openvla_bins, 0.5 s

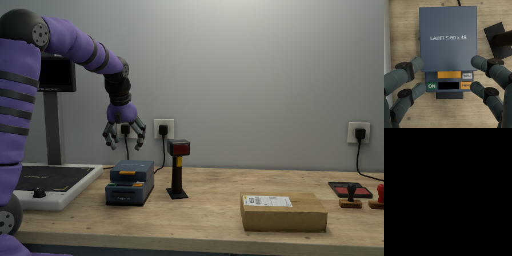R -207 47 1230, 3 84 54, 100 2 -9, 56, tips 19 -37 147, 18 35 147, -18 37 147, -18 -37 147. Camera 1357, 0 -98 -18

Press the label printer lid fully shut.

126 91 102 127 128 128 183 128 120 128 128 135 128 128 135 128 128 121 128
